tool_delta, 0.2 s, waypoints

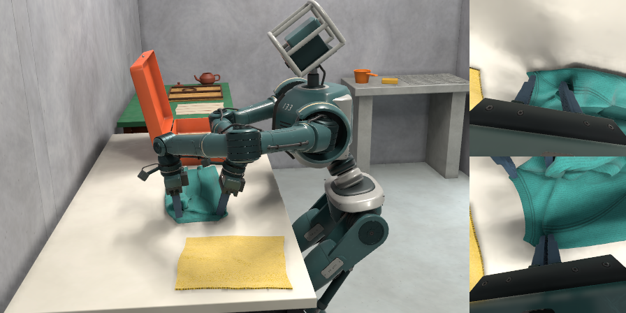R -65 670 1552, -31 95 -4, -12 0 99, 4. L -191 657 1536, 11 99 1, -13 1 99, 47. Base. Camera 688, -1 31 95, 100 3 0

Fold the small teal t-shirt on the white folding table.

R500501504500500500503 L501500504500501501500 B500500500
